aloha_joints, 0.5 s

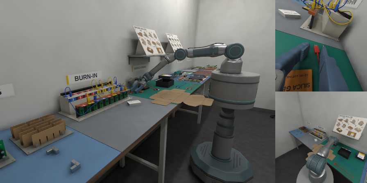R joints -14 88 44 86 58 48, 758 398 822, 13 91 -40, 99 -10 10, 35. Torso joints 244. Base. Camera -11 1459 1177, 53 -80 -27, -83 -55 0
[-0.246, 1.539, 0.760, 1.494, 1.014, 0.838, 0.38, 0.244, 0.000, 0.000, 0.000]

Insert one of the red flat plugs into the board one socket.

[-0.273, 1.567, 0.696, 1.486, 0.994, 0.876, 0.38, 0.244, 0.000, 0.000, 0.000]
